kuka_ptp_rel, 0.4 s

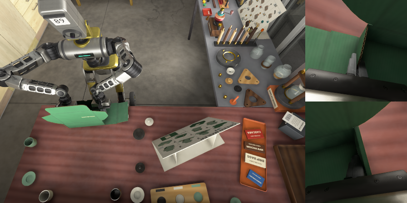R joints 107 38 -121 127 -122 72 -82, 423 -151 35, 47 -9 -88, -4 -100 8, 0. L joints 111 20 -127 121 62 -61 110, 422 72 21, 46 0 -89, 1 -100 0, 2. Torso joints 303. Base. Camera 865 390 1014, -46 2 -89, 8 100 -3

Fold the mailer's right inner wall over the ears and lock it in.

R: PTP_REL {A1 -0.52, A2 -0.73, A3 -1.53, A4 -0.75, A5 -1.05, A6 -0.85, A7 0.65}
L: PTP_REL {A1 0.09, A2 -0.06, A3 0.08, A4 -0.11, A5 0.27, A6 -0.01, A7 -0.18}
L: GRIP(0.0)
SET_torso({t1 -0.9})
